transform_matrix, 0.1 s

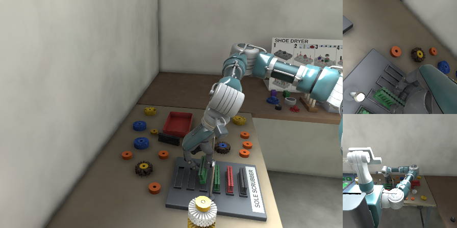R 487 -6 76, -26 -5 -96, 96 -4 -26, 11, tips 15 31 124, 24 58 125, 6 56 126, -10 43 56, -22 42 51. Base. Camera 501 574 538, 12 -88 -45, -99 -14 1
matrix: 0.028 0.964 -0.264 0.487 0.998 -0.044 -0.053 -0.006 -0.062 -0.262 -0.963 0.076; gripper: 0.011; thumb: 0.015 0.031 0.124; index: 0.024 0.058 0.125; middle: 0.006 0.056 0.126; ring: -0.010 0.043 0.056; little: -0.022 0.042 0.051
base: 0.000 0.000 0.000

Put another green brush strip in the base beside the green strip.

matrix: 0.030 0.964 -0.263 0.487 0.998 -0.045 -0.052 -0.006 -0.061 -0.261 -0.963 0.077; gripper: 0.000; thumb: 0.015 0.045 0.120; index: 0.023 0.052 0.123; middle: 0.006 0.047 0.121; ring: -0.011 0.042 0.056; little: -0.021 0.041 0.051
